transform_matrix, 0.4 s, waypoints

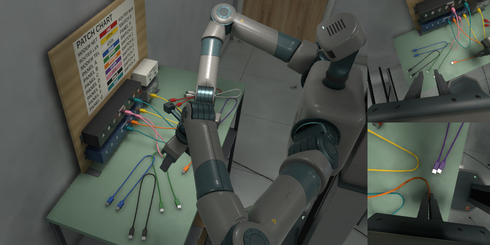R 464 -22 18, 1 -9 -100, -100 -3 0, 4. L 473 337 259, 35 -10 -93, -26 -96 1, 36. Base. Camera 211 977 1054, 24 -70 -67, -94 -34 2
right matrix: 0.033 -0.999 0.007 0.464 -0.995 -0.034 -0.092 -0.022 0.092 -0.004 -0.996 0.018; gripper: 0.004
left matrix: 0.897 -0.263 0.354 0.473 -0.243 -0.965 -0.102 0.337 0.369 0.006 -0.930 0.259; gripper: 0.036
base: 0.000 0.000 0.000

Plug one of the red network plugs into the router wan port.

right matrix: 0.034 -0.999 0.008 0.463 -0.995 -0.035 -0.093 -0.023 0.093 -0.004 -0.996 0.015; gripper: 0.000
left matrix: 0.897 -0.263 0.354 0.473 -0.243 -0.965 -0.102 0.337 0.368 0.005 -0.930 0.258
